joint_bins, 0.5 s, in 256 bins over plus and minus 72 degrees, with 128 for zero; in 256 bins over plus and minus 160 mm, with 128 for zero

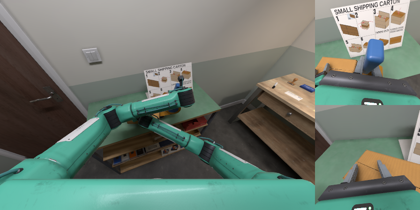R joints 35 5 -64 90 -4 -49 43, 617 169 88, 72 50 -48, 57 -82 0, 60. L joints 61 0 -74 93 8 -103 66, 633 -102 228, 76 13 -63, 0 -98 -20, 22. Torso joints 752. Base. Head 0 48. Camera 132 -1 691, 67 0 -74, 0 -100 0

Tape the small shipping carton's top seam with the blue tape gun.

128 128 128 128 128 128 128 139 128 130 128 130 128 127 128 1 128 128 128 128 128 128
